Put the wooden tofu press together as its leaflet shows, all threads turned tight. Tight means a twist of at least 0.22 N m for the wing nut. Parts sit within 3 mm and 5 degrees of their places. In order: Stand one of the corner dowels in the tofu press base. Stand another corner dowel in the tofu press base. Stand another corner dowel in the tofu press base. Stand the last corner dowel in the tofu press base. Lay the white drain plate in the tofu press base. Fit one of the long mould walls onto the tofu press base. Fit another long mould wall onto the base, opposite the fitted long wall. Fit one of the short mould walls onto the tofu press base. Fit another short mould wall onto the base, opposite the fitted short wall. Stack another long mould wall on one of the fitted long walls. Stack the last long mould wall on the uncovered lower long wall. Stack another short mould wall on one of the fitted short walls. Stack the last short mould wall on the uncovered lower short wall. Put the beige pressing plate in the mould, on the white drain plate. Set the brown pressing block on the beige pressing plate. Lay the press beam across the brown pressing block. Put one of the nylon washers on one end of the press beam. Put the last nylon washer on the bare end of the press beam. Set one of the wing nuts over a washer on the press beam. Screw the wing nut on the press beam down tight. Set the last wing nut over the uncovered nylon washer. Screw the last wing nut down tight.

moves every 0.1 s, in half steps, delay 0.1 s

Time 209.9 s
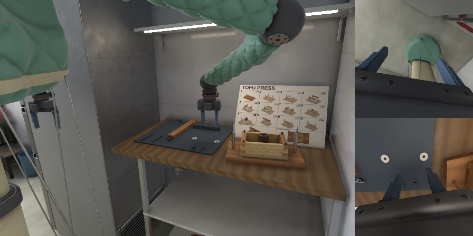C516 R536589525500600500595500469053e571481412 L348575500500600500597500475110e223504489

R413522567502512499500
R413520567500510500500
R417522563500512500500
R415520567500512500500
R414522566500512500500e447548586
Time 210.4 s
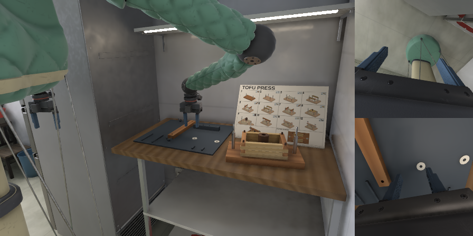C516 R511597545500600500591500458053e559497436 L347575500500600500597500475110e223504489

R419522562502510499500e446542581
R429522555503510500500e449538569
R446518541501508502500
R473510521500504500500
R491502504
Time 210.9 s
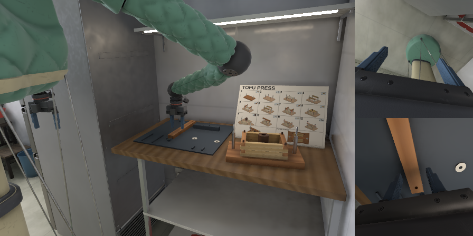C516 R496602558499600500587500451053e550505449 L347575500500600500597500475110e223504489

hold
hold
hold
hold
R502498499
hold
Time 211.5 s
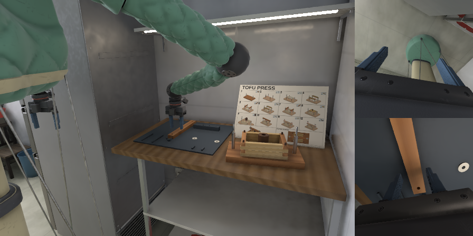C516 R496602558500600500587500451053e549505450 L347575500500600500597500475110e223504489

R502498499
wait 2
R509498516500500500495
R521500534
R527502545
R527506545
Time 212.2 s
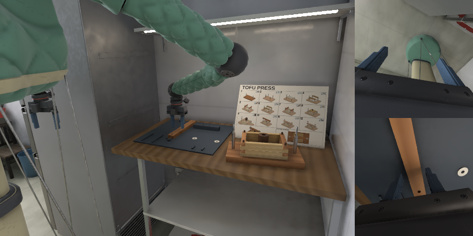C516 R499603563500600500587500451048e547506454 L347575500500600500597500475110e223504489

R522510539
R517518529
R511526514
R502530503
R499520498
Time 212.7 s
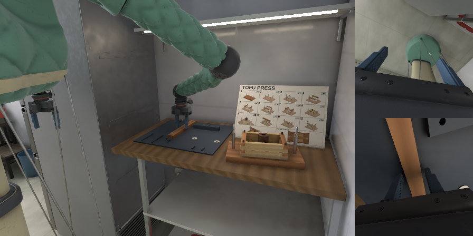C516 R503607571500600499587500451048e543508459 L347575500500600500597500475110e223504489

hold
hold
R500498497
R500498497502500499460
R502498499502500499460
R500498497501500502460
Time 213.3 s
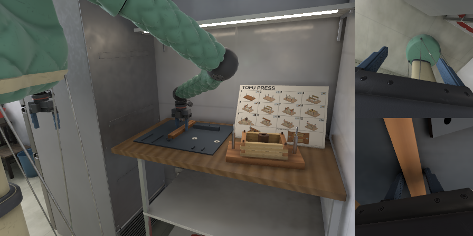C516 R503610571500600500587500451048e542509459 L347575500500600500597500475110e223504489

R500496497e494498512
R500496497500500500490
R500496497500500500490
R499492498500500500490
R500468497
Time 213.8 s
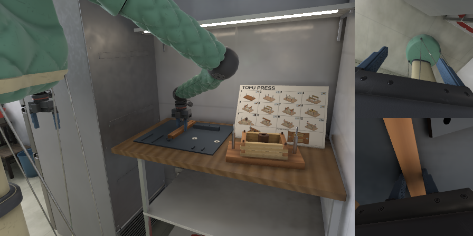C516 R503610571500600500587500451035e542508459 L347575500500600500597500475110e223504489

R506444491500504500500
R524436466500512500500
R541440438500522500500
R555452420500530500500
R560462411498532501500e550470427
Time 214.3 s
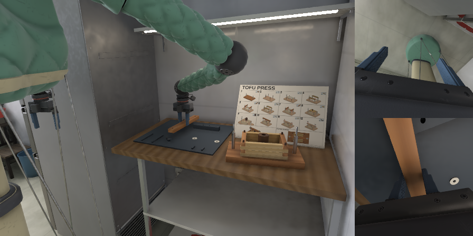C516 R507599565500600501583500444035e550503451 L347575500500600500597500475110e223504489

R561468408498532501500e547468426
R559466412500532500500e543466424
R559468412500534500500e539466422
R557468413498532501500e534464426
R560466414498532501500e533458425
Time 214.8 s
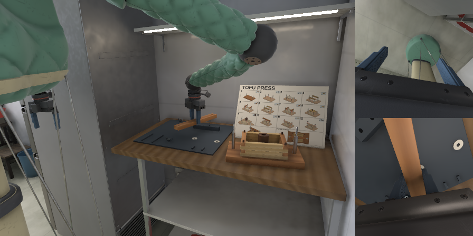C516 R523590542500600500562500422035e563493428 L347575500500600500597500475110e223504489

R563466414500534500500e530454424
R566466419500534500500e527454427
R569466422500532500500e523452432
R570466427500532500500e520448434
R574466426500534500500
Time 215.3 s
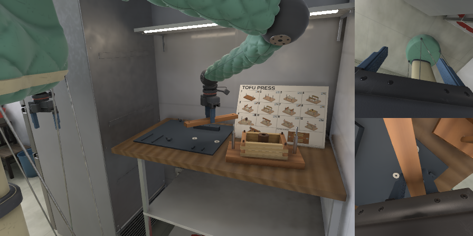C516 R541582520500600500536500407035e572480406 L348575499500600500597500475110e223504489

R577466429500532500500
R581464431500532500500
R580464434500532500500
R580464434500534500500
R579468435500532500500
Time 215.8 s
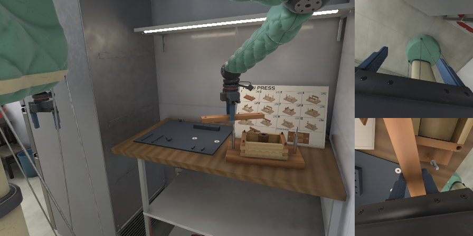C516 R562574501500600501506501400035e576463388 L348575500500600500597500475110e223504489

R581466435499532498500
R580468436499532498500
R577474439500530500500
R556498455500522500500
R535520470500514500500
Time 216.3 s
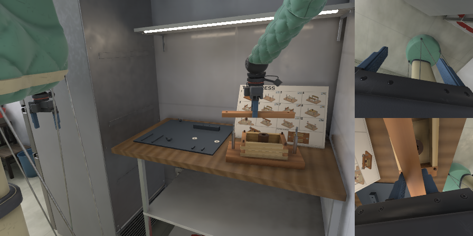C516 R583567485500600500477500403035e576449375 L348575500500600500597500475110e223504489

R511536489500506500500
R502534496
R497520500
R498504497
hold
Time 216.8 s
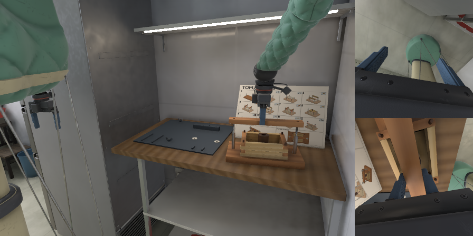C516 R588575481499600500471500404035e576450376 L348575500500600500597500475110e223504489

hold
hold
hold
R497496500
R496494501
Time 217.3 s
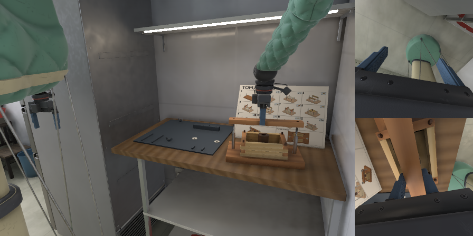C516 R588575481500600500471500404035e576450375 L347575500500600500597500475110e223504489

hold
hold
hold
hold
R497498500499502498500
R497500500
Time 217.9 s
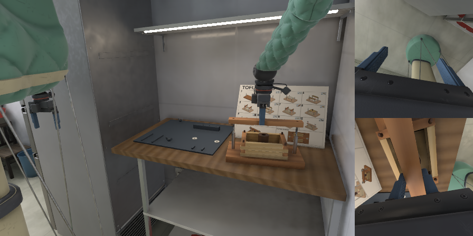C516 R588575481500600500471500404035e576450375 L348575500500600500597500475110e223504489

R497502500
R498504497
R498506497
hold
hold
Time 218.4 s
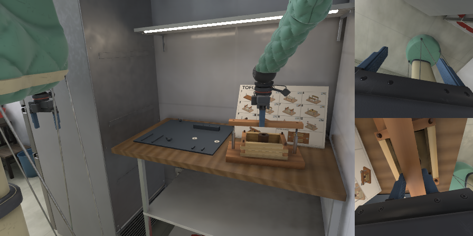C516 R588577481500600500470500405035e576452376 L348575500500600500597500475110e223504489

hold
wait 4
R496510498
R496526498
R496536498500500500500
R496536498
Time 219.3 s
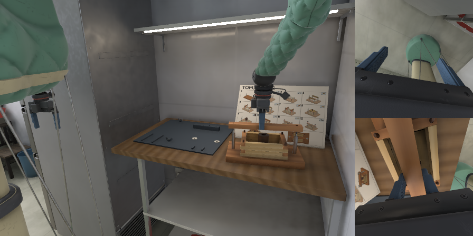C516 R588581481500600500470500404035e576453377 L348575500500600500597500475110e223504489

R497524500500500500500
R496514498
hold
hold
hold
R497496500500500500510
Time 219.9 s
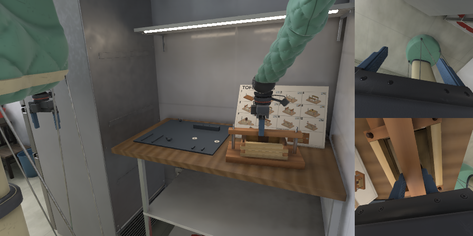C516 R588586481500600500470500404035e576457379 L348575500500600500597500475110e223504489

hold
hold
R499496498
R499482498
R498456497
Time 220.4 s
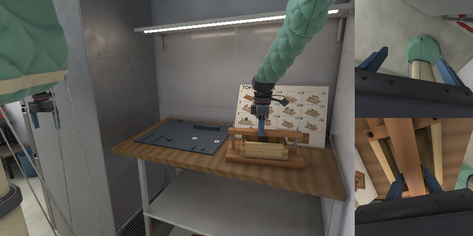C516 R588586481500600500470500404045e576457379 L347575500500600500597500475110e223504489

R488436507
R471434525500498500500
R451454545500496500500
R435482563500496500500
R425504573500496500500e500554556
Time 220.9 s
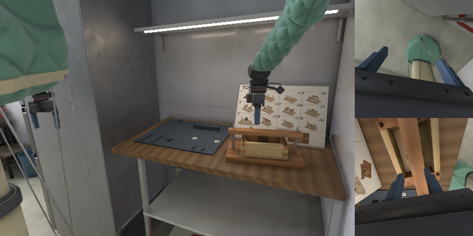C516 R582574486500600500472500404045e576454378 L347575499500600500597500475110e223504489

R423512577500496500500
R423510577
R422510572500496500500
R422510572
R425514570502496499500
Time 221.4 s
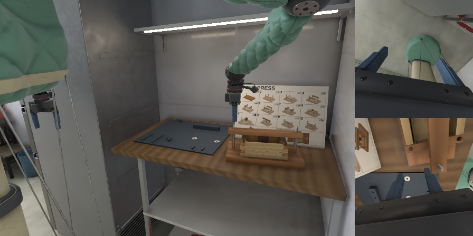C516 R563577506500600500475500403045e575468392 L348575500500600500597500475110e223504489

R431526565503496500500
R446542551e481556565
R464556532500498500500e482550552
R481562515e483544541
R491564504
